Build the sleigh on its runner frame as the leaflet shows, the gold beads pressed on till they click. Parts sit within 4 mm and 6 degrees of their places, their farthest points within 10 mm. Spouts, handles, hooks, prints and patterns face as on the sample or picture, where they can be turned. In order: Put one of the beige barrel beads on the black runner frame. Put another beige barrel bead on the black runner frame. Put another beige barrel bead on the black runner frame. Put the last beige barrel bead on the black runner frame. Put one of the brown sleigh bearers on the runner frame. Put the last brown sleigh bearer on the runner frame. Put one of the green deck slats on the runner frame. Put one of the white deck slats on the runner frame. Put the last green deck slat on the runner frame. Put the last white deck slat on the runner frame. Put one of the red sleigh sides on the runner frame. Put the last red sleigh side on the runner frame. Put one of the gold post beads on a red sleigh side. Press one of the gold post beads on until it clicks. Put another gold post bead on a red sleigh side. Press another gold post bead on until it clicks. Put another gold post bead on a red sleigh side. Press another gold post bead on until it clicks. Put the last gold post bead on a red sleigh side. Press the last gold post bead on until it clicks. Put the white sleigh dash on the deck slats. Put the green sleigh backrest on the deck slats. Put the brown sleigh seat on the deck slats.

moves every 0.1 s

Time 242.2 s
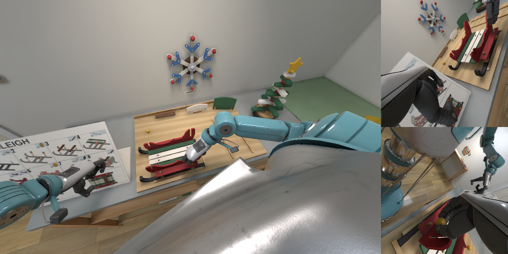C552 R503631307489598518415500447016t515532624i524563626m506563625e597581302 L415620283500600500481500402027t516482607i516424608m506457574e377559196 E465552

R500513500
hold
hold
hold
Rt502505499
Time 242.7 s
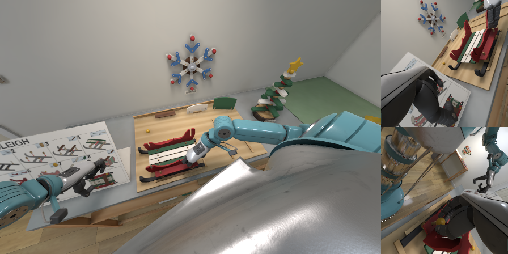C552 R503634307489598518415500447016t515532624i524563626m506563625e597582301 L415620283500600500481500402027t516482607i516424608m506457574e377559196 E465552

hold
hold
R500500500499499500500
R500500500497499499500
